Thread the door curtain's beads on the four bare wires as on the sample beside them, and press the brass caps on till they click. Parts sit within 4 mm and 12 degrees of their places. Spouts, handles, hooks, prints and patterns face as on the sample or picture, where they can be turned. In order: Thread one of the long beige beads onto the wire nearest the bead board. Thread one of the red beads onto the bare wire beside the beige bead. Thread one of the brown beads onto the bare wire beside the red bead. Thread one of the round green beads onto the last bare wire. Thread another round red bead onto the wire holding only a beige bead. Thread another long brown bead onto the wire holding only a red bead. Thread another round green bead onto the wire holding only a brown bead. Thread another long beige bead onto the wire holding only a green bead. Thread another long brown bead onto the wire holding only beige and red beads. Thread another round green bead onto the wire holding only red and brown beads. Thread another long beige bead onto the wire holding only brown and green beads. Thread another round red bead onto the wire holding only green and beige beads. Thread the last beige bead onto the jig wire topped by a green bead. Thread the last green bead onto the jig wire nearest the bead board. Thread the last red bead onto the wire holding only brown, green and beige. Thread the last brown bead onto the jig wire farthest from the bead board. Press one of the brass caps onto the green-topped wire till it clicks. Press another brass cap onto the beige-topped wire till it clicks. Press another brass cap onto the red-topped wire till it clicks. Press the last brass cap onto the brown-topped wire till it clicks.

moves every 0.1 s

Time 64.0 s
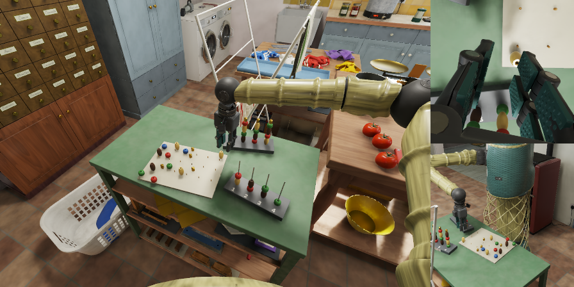C543 R509642405500600499416501555030e615561349 E500543

R486533520
R492524511
R497513505
hold
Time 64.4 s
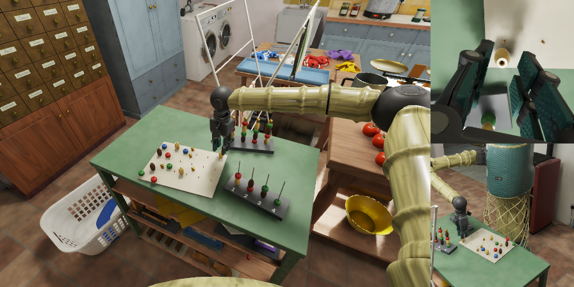C543 R506651410500600500416500555030e608567353 E500543

hold
hold
R500509500
R500518500
R500520499
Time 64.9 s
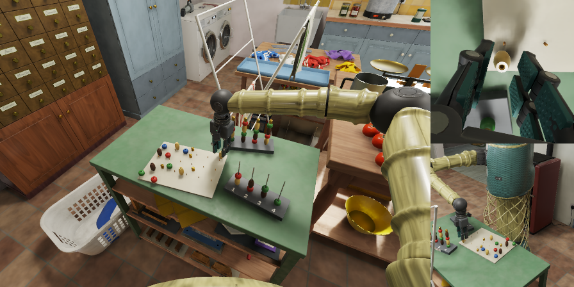C543 R506655410500600500416500555030e608569353 E500543

R500515500
R500509500
R500504500
R500502500
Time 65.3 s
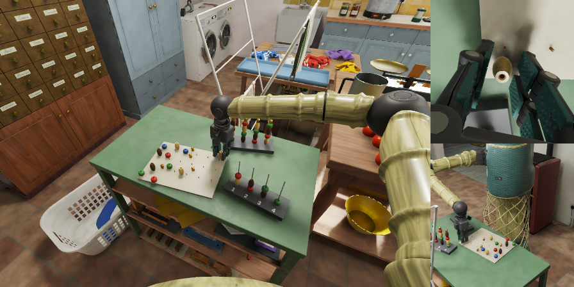C543 R506659410500600500416500555030e608571353 E500543

R500501499500500500483
hold
R500499500
hold
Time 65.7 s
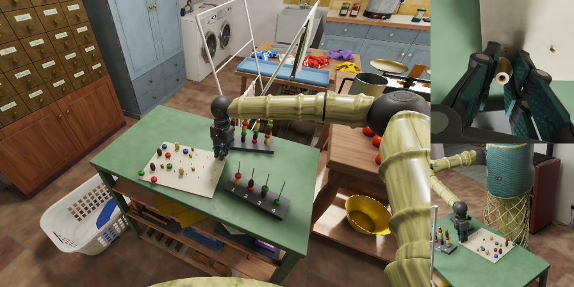C543 R506659410500600500416500555017e608571353 E500543

hold
hold
R500491499
R502482497
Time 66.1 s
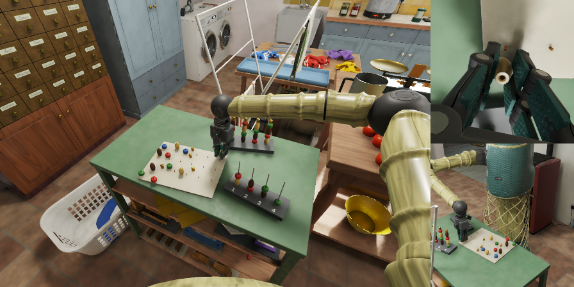C543 R506657410500600500416500555017e608570353 E500543

R512474488
R521470479e528486485
R528470472
R532473469
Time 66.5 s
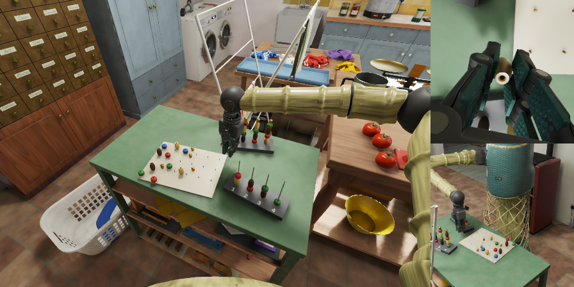C543 R516644400500600501416499555017e619564347 E500543

R533474467
R533476465
R534478464
R534479464e536493469
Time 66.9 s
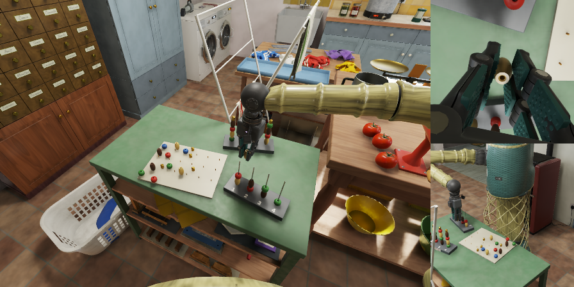C543 R531634385500600501416499555017e636558335 E500543

R533479464e536495467
R533480463e533494466
R533482461e532495464
R532482460e532499462
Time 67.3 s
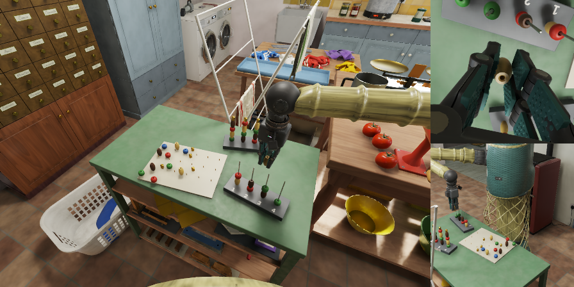C543 R545626369500600501416499555017e651556319 E500543

R530484460
R526487462
R518492468
R510496476
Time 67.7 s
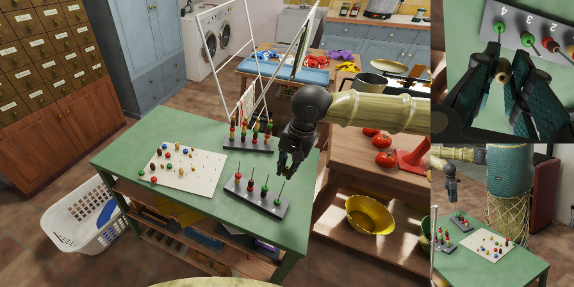C542 R555621354500600501416499555017e663556304 E500543

R504499488
hold
R499500500
hold
hold
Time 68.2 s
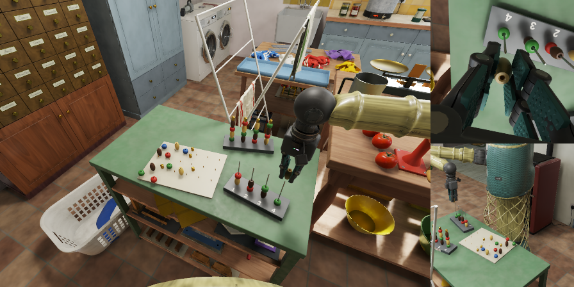C543 R556621352500600500416500555017e664556302 E500543

hold
R497501496
R495502493
R495503495
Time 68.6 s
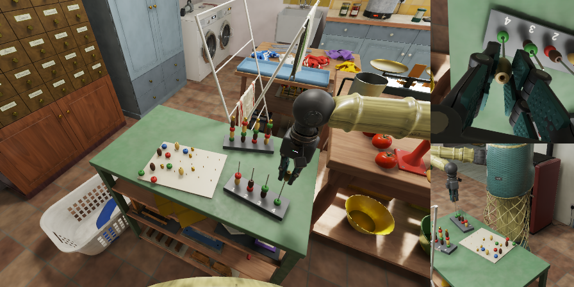C543 R555622350500600500416500555017e664556302 E500543

R497505498
R499508499
R500512499
R500519499
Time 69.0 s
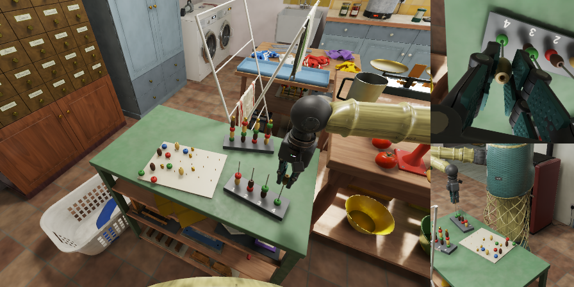C543 R554626350500600500416500555017e664557303 E500543

R499527500e499512504
R499535500e499516505
R500540500e499517505
R500539500e500517504
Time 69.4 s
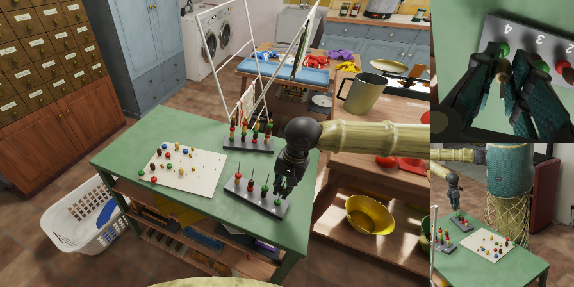C543 R554642350500600500416500555017e664563305 E500543

R500533500
R500520500
R499509500500500500513
hold
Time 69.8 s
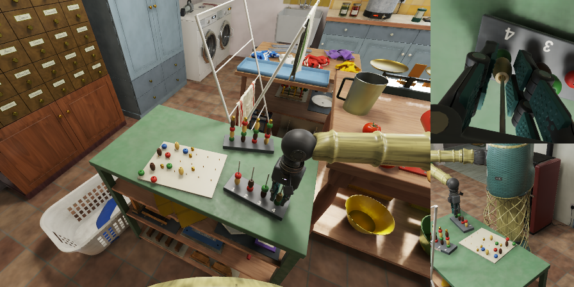C543 R554650350500600500416500555030e663567306 E500543

hold
hold
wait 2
R500490499
R500478499
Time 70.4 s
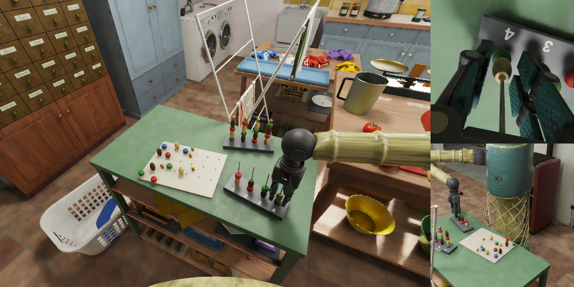C543 R554648350500600500416500555030e663566306 E500543

R499463500
R499453500e502483494
R499451500e500483495
R497456501e497483499
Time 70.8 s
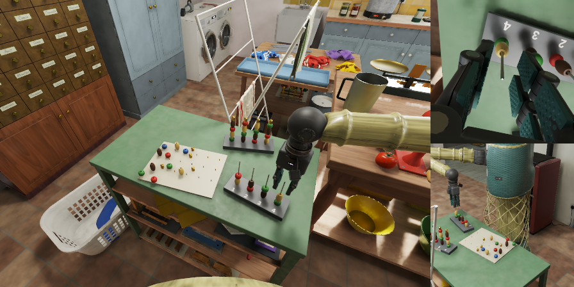C543 R554630350500600500416500555030e664560303 E500543

R485468505500501500500e489484512
R471481510500502499500e479485528
R457490515500504499500e468485541
R449495518500505500500e459487547
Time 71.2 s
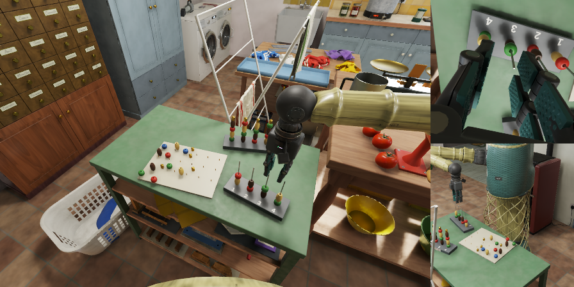C543 R543620354500600501418500558030e655553314 E500543

R447499518500505500500e455490547
R448501519500505500500e454493544
R447503519500506501500
R446504519500506501500
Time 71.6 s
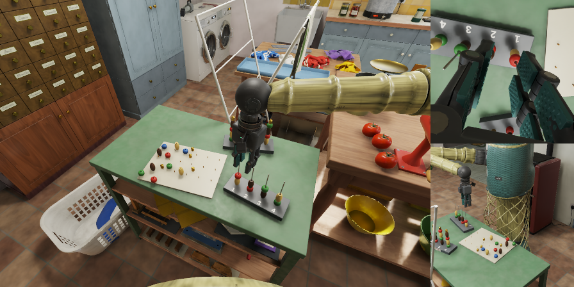C543 R520620362501600500423501564030e635549333 E500543

R447505518501506500500
R448507518501507500500e450500532
R447508519501507501500e451504529
R447509520501507501500e452504526
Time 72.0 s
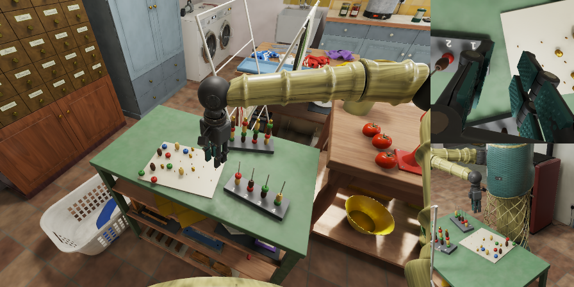C543 R497623370501600500430501571030e613548348 E500543

R448510519501507501500e449506524
R448511518500507501500
R449513518500507501500
R449514519501507500500
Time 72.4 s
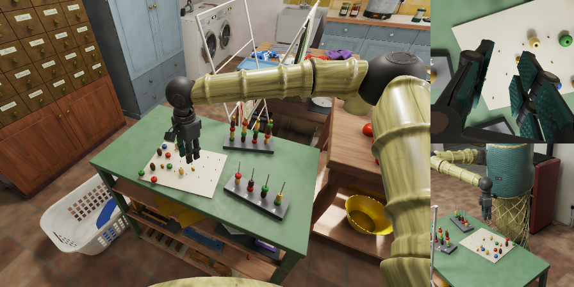C543 R474628378501600499438501578030e590550357 E500543

R449516519501506500500
R450518518501506501500
R451521518501506501500
R453524518501505501500e452521508
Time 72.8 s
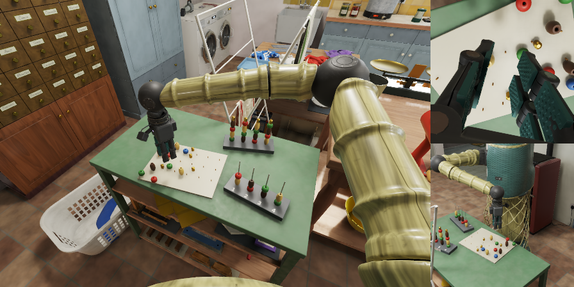C543 R452635386501600499446501584030e567555363 E500543

R456528516502504501500
R462531514502504500500
R473528511501503500500
R484522507501502501500
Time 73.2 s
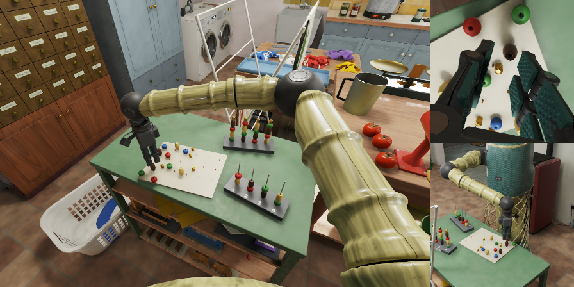C543 R436648392501600499450501587030e549564364 E500543

R494512504
hold
hold
hold
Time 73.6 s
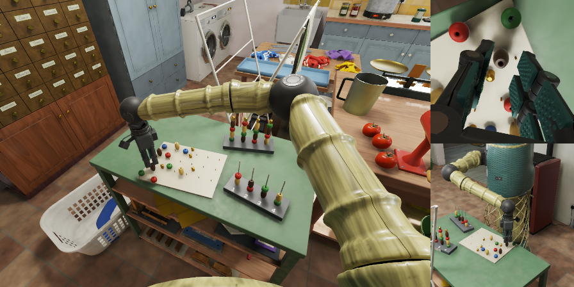C543 R434651393500600500451500587030e548566364 E500543

hold
hold
R501500500
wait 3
R501509500
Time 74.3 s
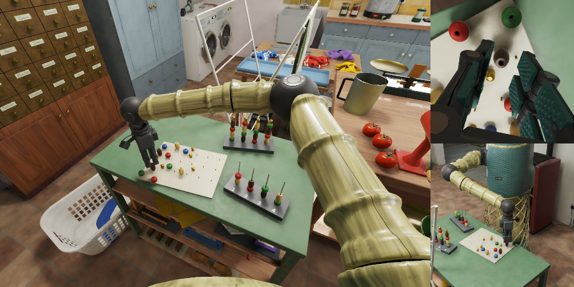C543 R435651393500600500451500587030e548566364 E500543

R501518499500501500500
R501520499500502500500
R500515500
R500508500
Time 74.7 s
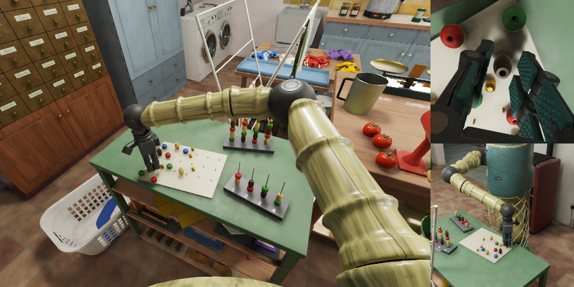C543 R435658393500600500453500588030e548570365 E500543

R500504500
hold
R500501500500500500484
hold
